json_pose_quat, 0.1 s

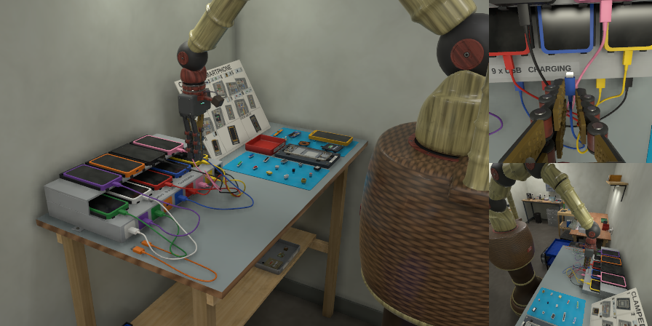R 715 -56 129, -1 0 -100, 0 -100 0, 11. Base. Camera -38 994 662, 45 -80 -40, -87 -50 1
{"arm": {"position": [0.715, -0.056, 0.129], "rotation": [0.002, 1.000, -0.002, -0.004], "gripper": 0.011}, "base": [0.000, 0.000, 0.000]}

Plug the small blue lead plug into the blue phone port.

{"arm": {"position": [0.726, -0.053, 0.103], "rotation": [0.002, 1.000, -0.004, -0.001], "gripper": 0.000}}
